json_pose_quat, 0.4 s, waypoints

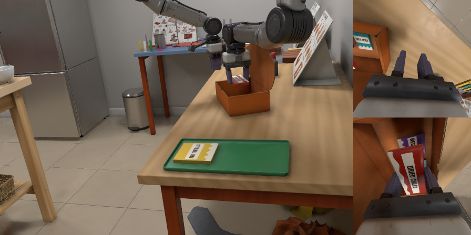R 1 57 108, 0 0 -100, -96 27 0, 53. L 15 264 121, 0 0 -100, 27 96 0, 30. Base. Camera -660 -1096 469, 30 89 -35, 92 -36 -12
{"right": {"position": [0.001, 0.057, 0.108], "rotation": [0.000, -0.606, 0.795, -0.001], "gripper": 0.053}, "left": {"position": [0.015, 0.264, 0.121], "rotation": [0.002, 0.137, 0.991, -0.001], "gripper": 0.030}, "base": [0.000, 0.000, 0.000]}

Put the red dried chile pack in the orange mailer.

{"right": {"position": [0.001, 0.057, 0.074], "gripper": 0.043}}
